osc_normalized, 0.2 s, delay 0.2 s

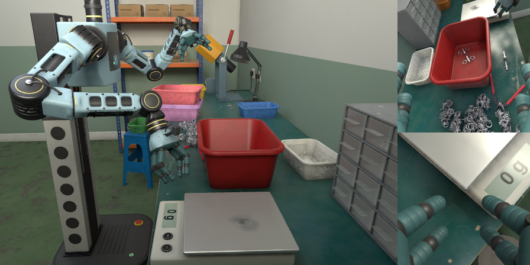R 362 -474 105, 34 -40 -85, -76 -65 0, 36, tips 19 -26 131, 19 26 131, -19 25 131, -19 -26 131. L 446 102 424, 22 -83 -52, -94 -4 -35, 112, tips 19 66 131, 19 -66 131, -19 -66 131, -19 66 131. Camera 384 -1240 487, 6 95 -32, 100 -6 0

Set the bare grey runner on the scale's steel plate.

[0.021, 0.296, -0.004, -0.003, -0.008, 0.182, 0.40, 0.000, 0.000, 0.000, 0.000, 0.000, 0.000, 0.000, 0.000, 0.000, 0.000, 0.000, 0.000, 0.000, 0.000, 0.000, 0.000, 0.000, 0.000, -1.00, 0.000, 0.000, 0.000, 0.000, 0.000, 0.000, 0.000, 0.000, 0.000, 0.000, 0.000, 0.000]
